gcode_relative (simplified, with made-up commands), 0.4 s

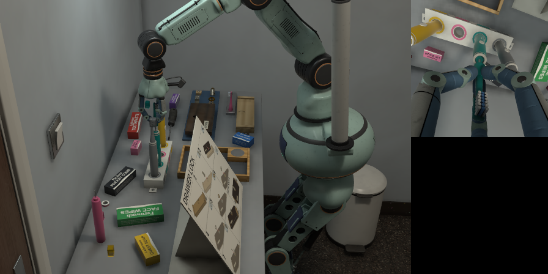R 503 214 218, 1 0 -100, 22 98 0, 6, tips 0 -11 146, 9 6 146, -10 5 146. Base. Camera 226 1716 1099, 6 -84 -53, -100 -8 0

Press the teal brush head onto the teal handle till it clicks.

G91 G1 X-0.2 Y0.0 Z-22.1 A0.0 B0.0 C0.5 S0.0
M100 (index) 0.5 0.3 1.8
